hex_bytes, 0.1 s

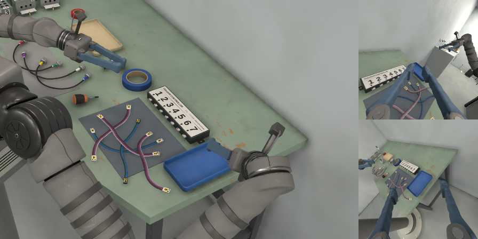R 205 803 780, -9 59 80, 95 28 -10, 124. L -122 811 1138, 93 19 -33, -29 -20 -94, 23. Camera 1064, 5 67 74, 100 -8 0

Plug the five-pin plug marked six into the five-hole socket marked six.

8008008008008008000007FA81A81C7F77E07F8D09
